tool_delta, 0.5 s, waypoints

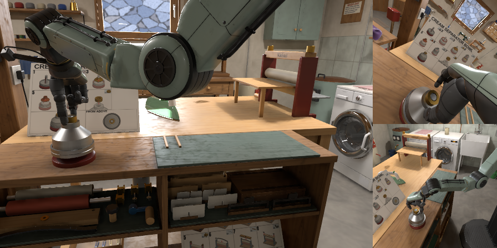R -341 197 709, 0 100 0, -13 0 99, 43, tips 19 13 149, 20 98 150, 8 52 89, -14 48 79. Camera 1199, 0 30 95, 100 -2 0

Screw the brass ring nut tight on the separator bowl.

R500494451500500500499t500501500i500500500m500500500r500500500
